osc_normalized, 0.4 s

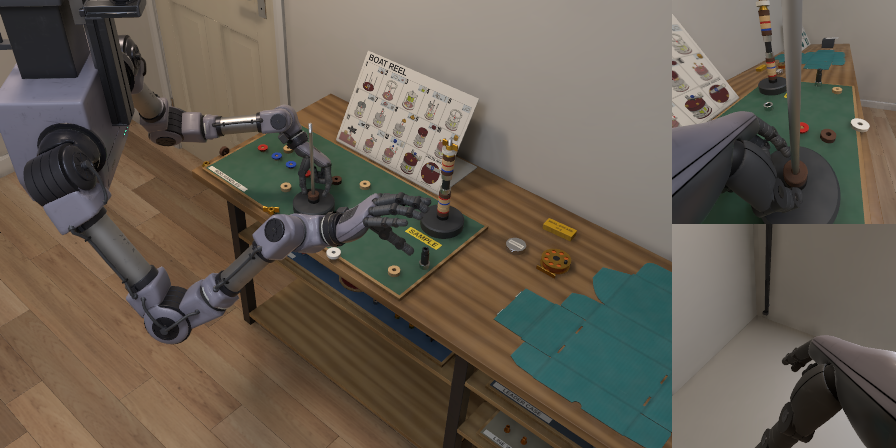R 684 -318 495, 92 -36 -18, 16 -9 98, 96, tips 15 -12 123, 26 105 124, 5 106 125, -16 106 122, -40 102 103. L 485 335 66, -10 -48 -87, -99 9 6, 26, tips 15 -19 125, 23 -75 126, 5 -44 74, -11 -40 66, -27 -37 59. Base. Camera 544 -1308 1369, 0 75 -66, 100 -1 -1

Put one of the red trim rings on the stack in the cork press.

[0.000, 0.000, 0.000, 0.000, 0.000, 0.000, -1.00, 0.000, 0.000, 0.000, 0.000, 0.000, 0.000, 0.000, 0.000, 0.000, 0.000, 0.000, 0.000, 0.000, 0.000, 0.000, 0.054, 0.384, 0.070, 0.006, 0.011, -0.056, 0.41, 0.000, 0.000, 0.000, 0.000, 0.000, 0.000, 0.000, 0.000, 0.000, 0.000, 0.000, 0.000, 0.000, 0.000, 0.000, 0.000, 0.000, 0.000]
